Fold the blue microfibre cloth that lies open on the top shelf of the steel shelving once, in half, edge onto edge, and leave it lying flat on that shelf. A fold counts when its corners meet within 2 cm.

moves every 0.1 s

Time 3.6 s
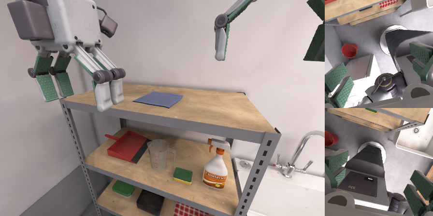C524 R537503299500600500594500467112e595484227 L464521303499600499594500466112e379502268

R501499498 L501499498500500500486
L503500505500496500500
L506502515500491500474
L509503525500486500500
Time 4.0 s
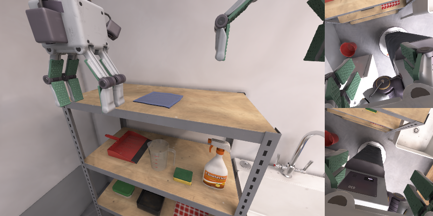C524 R537503299501600500594499467112e596484227 L466522308500600499597500475084e380501269

L510504531501482500481
L512505535501480500500
L513506539501478499480
L514506541501477499500e521489517
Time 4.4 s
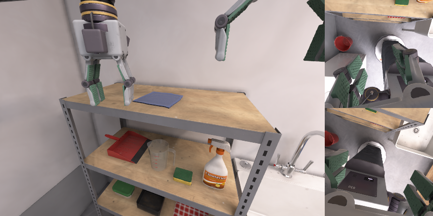C524 R537503299501600500594499467112e595484227 L470525324500600499600500506056e388495272

L514506544501475499480e519496530
L514507545501474499500e519500535
L514507546501474499480e519503537
L515507546501474499500e521503535
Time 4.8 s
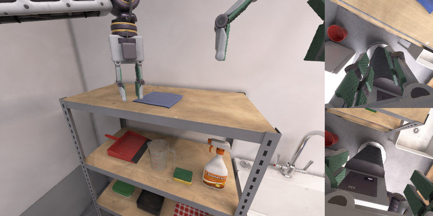C524 R537503299501600500594499467112e595484226 L476529345500600499590500543028e396495285

L515507546501474499500e522506536
L515507543501475500500e522509536
L514507542501476499500e522511534
L513505539501478499500e522509529
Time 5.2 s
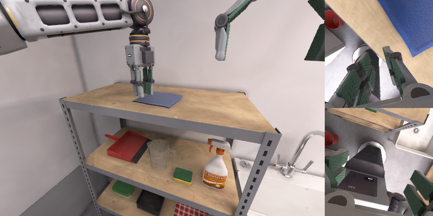C524 R537503298501600500594499467112e595484226 L482532364501600500569500573028e405498299

L511505536501479499500e522510527
L510504531502481500500e521509522
L509504526501484500500e520507518
L506501517501490499500e515504512
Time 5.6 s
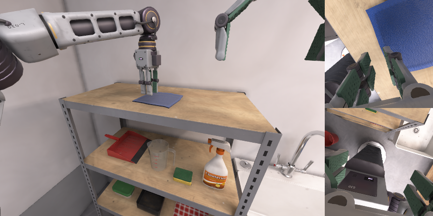C524 R537503298501600500594499467112e595484226 L486535377500600501548499588028e414501308

L503499506501496499500
hold
hold
hold
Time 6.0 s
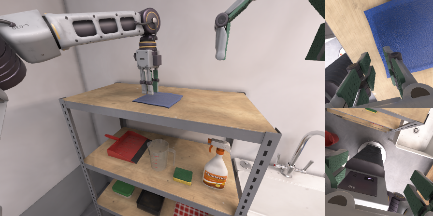C524 R537503298500600500594499467112e595484226 L486535378501600501546498589028e415501309

hold
hold
L502498498
L501497497
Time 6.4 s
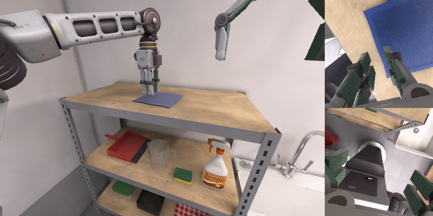C524 R537503298500600500594499467112e595484226 L487535378501600501546498589028e415501309

hold
hold
hold
L503519502500498500500e498511511
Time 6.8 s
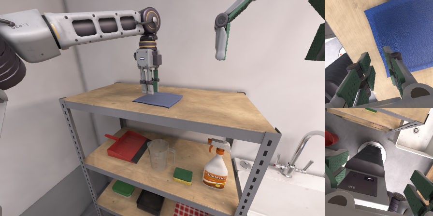C524 R537503298500600500594499467112e595484226 L487535378501600502546498589028e415501309

L505537506e494519517
L503536505500498500500e495516514
L501522501500499500500e497509507
L500508498
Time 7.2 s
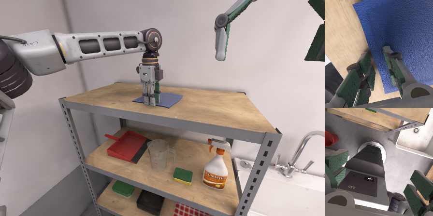C524 R537503298500600500594499467112e595484225 L488548380501600501544498590028e412507313

R500498496
hold
hold
L500501499500500500472
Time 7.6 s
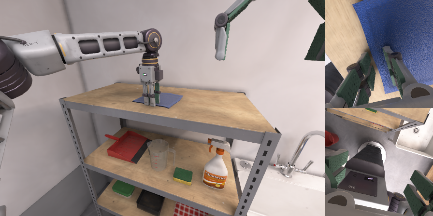C524 R537503298500600500594499467112e595484226 L488548380501600502544498590028e412507314

hold
L500500498
hold
L500498498
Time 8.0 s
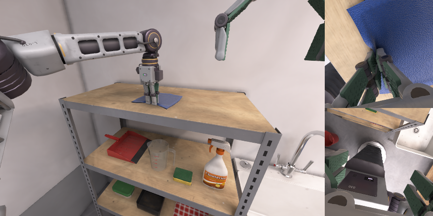C524 R537503298500600500594499467112e595484226 L488548380501600502544498590004e412507314

L501488499501500500500
L502478501503500499500
L506472508508500496500
L509473515512500494500
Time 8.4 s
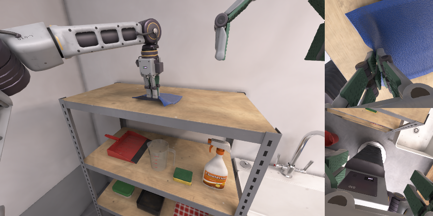C524 R537503298500600500594499467112e595484226 L489540383505599510544489589004e413505312

L512479522514500494500e503505506
L515486528515500493500e503510511
L517496533515500492500e503509510
L517503533515500492500e502507507
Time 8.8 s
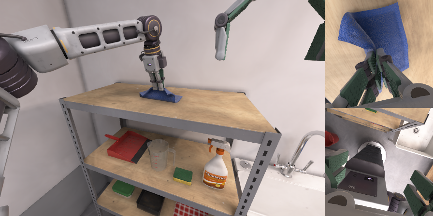C524 R537503298500600500594499467112e595484226 L496536397515594530541467585004e414507315

L516511530514500493500e501508507
L514515527512500494500e500509508
L511514520509500496500e501508508
L507511513506500497500
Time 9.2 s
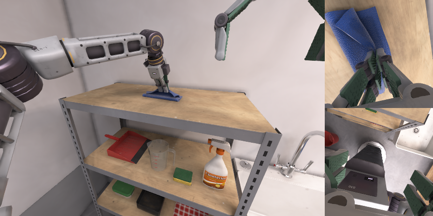C524 R537503298500600500594499467112e595484226 L501542407521588543539452579004e414510317

L504507505
hold
L500498498501500500500
hold
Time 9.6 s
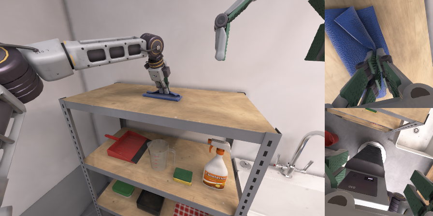C524 R537503298500600500594499467112e595484226 L502544408522587544538450578004e414511318

hold
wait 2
L501498498501500500518
L501498498
hold
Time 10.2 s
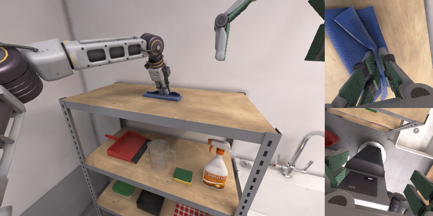C524 R537503298500600500594499467112e595484226 L502544408522587545538450578018e413511318

L500498498500500500500
L501497499500500500518
L502493501
L503486502500500500526
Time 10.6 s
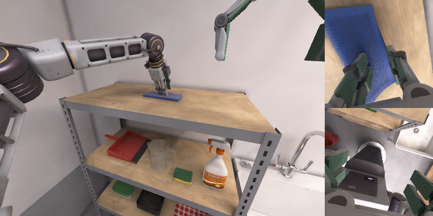C524 R537503298500600500594499467112e595484226 L502543409522587545538450578040e414511318

L503476500502500499500
L503467494503500498532
L503461484503500499500
L504460475503500499536
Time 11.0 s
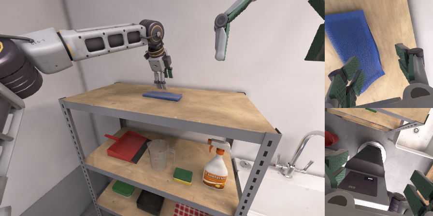C524 R537503298500600500594499467112e595484225 L503530407524585547537447576080e416507315

L507462468e501489490
L508466465501500500521e503490491
L508473464
L507480468
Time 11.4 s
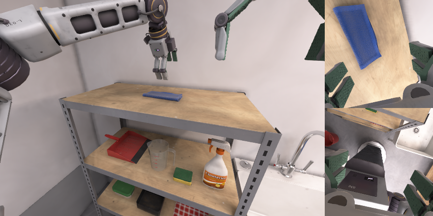C524 R537503298500600500594499467112e595484226 L506517395524584549537445575112e415501310

L505488480
L502495492
L500500498499500500500
hold
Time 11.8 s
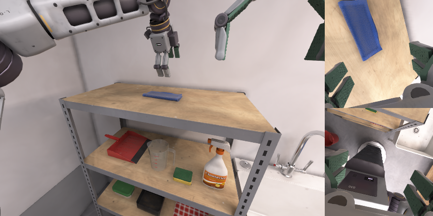C524 R537503298500600500594499467112e595484226 L507513389524584549537445575111e415500308

hold
hold
hold
hold
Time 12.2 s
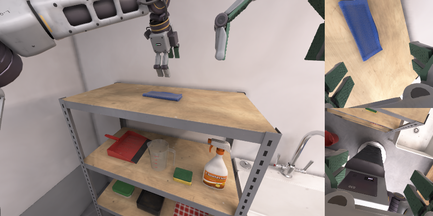C524 R537503298500600500594499467112e595484226 L507513388524584549537446575111e415500308

hold
hold
hold
hold
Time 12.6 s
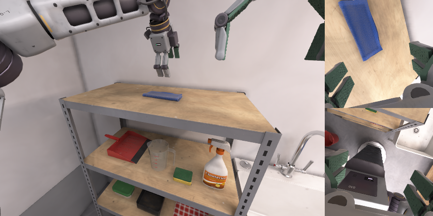C524 R537503298500600500594499467112e595484226 L507513388524584549537446575111e415500308

hold
hold
hold
hold
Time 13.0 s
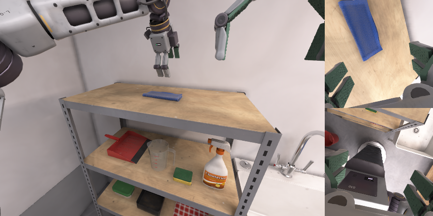C524 R537503298500600500594499467112e595484226 L507513388524584549537446575111e415500308

done
